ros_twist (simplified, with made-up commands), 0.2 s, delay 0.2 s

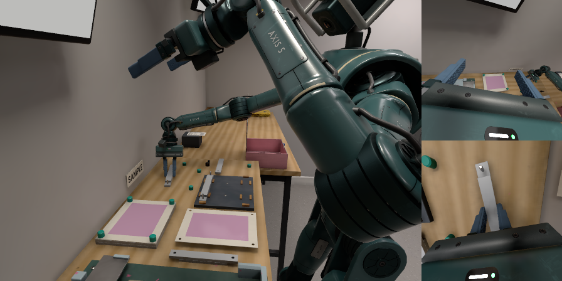R 600 -276 18, -3 23 -97, 99 15 1, 23. L 460 257 469, 85 -29 -44, -29 -95 6, 110. Base. Camera 295 773 482, 12 -95 -28, -99 -12 0

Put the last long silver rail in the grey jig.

right_twist: {linear: {x: -0.020, y: 0.016, z: 0.150}, angular: {x: 0.02, y: 0.01, z: -0.02}}
right_gripper: {position: 0.012}
left_twist: {linear: {x: 0.000, y: 0.000, z: 0.000}, angular: {x: 0.00, y: 0.00, z: 0.00}}
left_gripper: {position: 0.110}
cmd_vel: {linear: {x: 0.000, y: 0.000}, angular: {z: 0.00}}
